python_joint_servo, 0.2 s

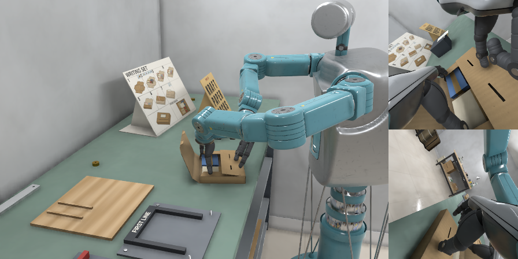R joints 100 -2 -105 94 65 -26 4, 405 214 51, 30 26 -92, -23 95 19, 48, tips 13 4 124, 15 91 126, 6 44 74. L joints 94 54 -96 96 110 -50 -43, 514 197 20, 0 0 -100, -26 96 0, 96, tips 15 36 107, 21 -130 107, 4 -131 108. Torso joints 254. Base. Camera 336 1349 583, 18 -92 -35, -98 -19 -1
right.servo_j([1.749, -0.027, -1.827, 1.641, 1.140, -0.457, 0.072])
right.gripper.move(0.048)
right.move_thumb(0.013, 0.004, 0.124)
right.move_index(0.015, 0.091, 0.126)
right.move_middle(0.006, 0.044, 0.074)
left.servo_j([1.637, 0.938, -1.672, 1.675, 1.917, -0.870, -0.748])
left.gripper.move(0.096)
left.move_thumb(0.015, 0.036, 0.107)
left.move_index(0.021, -0.130, 0.107)
left.move_middle(0.004, -0.131, 0.108)
torso.move(0.254)
base.move(0.000, 0.000, 0.000)

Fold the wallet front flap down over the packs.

right.servo_j([1.745, -0.025, -1.826, 1.643, 1.135, -0.456, 0.075])
right.gripper.move(0.049)
right.move_thumb(0.018, 0.003, 0.125)
left.servo_j([1.646, 0.934, -1.656, 1.673, 1.942, -0.909, -0.786])
left.move_thumb(0.015, 0.027, 0.114)
left.move_index(0.021, -0.121, 0.114)
left.move_middle(0.004, -0.122, 0.115)
